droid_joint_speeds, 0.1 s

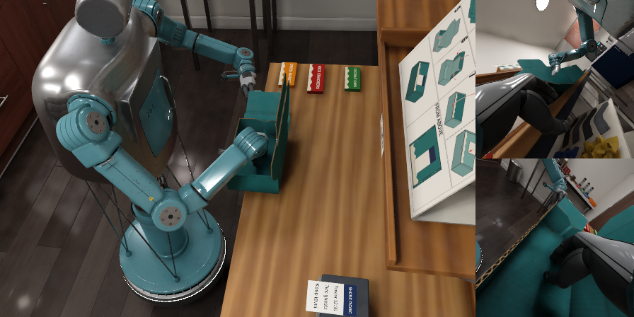R joints 37 12 -39 98 53 -83 -37, 427 -5 877, 1 1 -100, 10 99 1, 27, tips 16 29 123, 21 70 125, 4 72 125. L joints -4 46 -9 86 139 -67 -110, 361 254 849, 25 -70 -67, -22 63 -75, 55, tips 15 -12 124, 21 -82 125, 4 -82 125. Torso joints 330. Base. Camera 622 -919 1977, -18 63 -76, 98 17 -10

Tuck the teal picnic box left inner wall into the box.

[0.00, 0.00, 0.00, 0.00, 0.00, 0.00, 0.00, 0.64, 0.000, 0.000, 0.000, 0.000, 0.000, 0.000, 0.000, 0.000, 0.000, 0.15, 0.25, -0.03, 0.57, -0.23, 0.33, 0.44, 0.43, 0.000, 0.000, 0.000, 0.000, 0.000, 0.000, 0.000, 0.000, 0.000, 0.000, 0.000, 0.000, 0.00]
